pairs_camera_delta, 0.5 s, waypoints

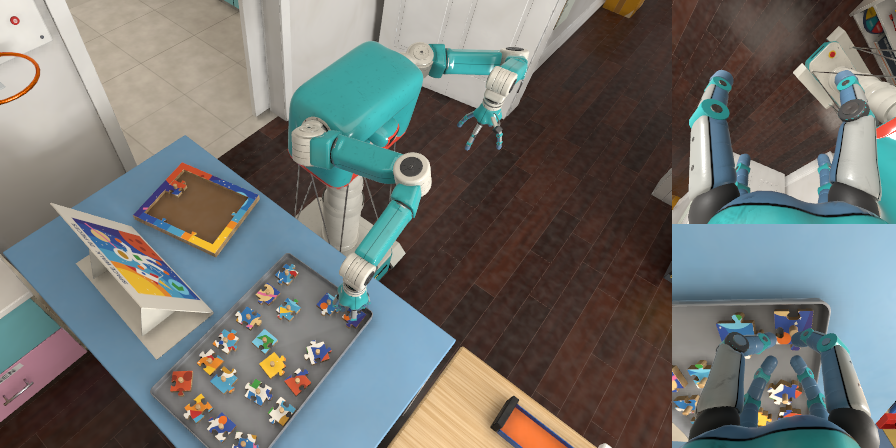R 40 234 1322, -5 57 82, 11 82 -56, 27, tips 0 -20 123, 20 0 123, 0 20 123, -20 0 123. L 465 -289 1535, -5 57 82, -64 61 -46, 126, tips 0 73 123, 73 0 123, 0 -73 123, -73 0 123. Base. Camera 1277, 5 -57 -82

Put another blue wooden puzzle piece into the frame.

R: position x=+15 y=+6 z=+3 rotation rx=+0.0 ry=-1.7 rz=-2.9 grip=+1 thumb thumb_x=+0 thumb_y=+0 thumb_z=+0 index index_x=+0 index_y=+0 index_z=+0 middle middle_x=+0 middle_y=+0 middle_z=+0 ring ring_x=-1 ring_y=+0 ring_z=+0 | L: position x=+0 y=+0 z=+0 rotation rx=-0.1 ry=+0.0 rz=-0.1 | base forward=+0 left=+0 turn_left=+0.0
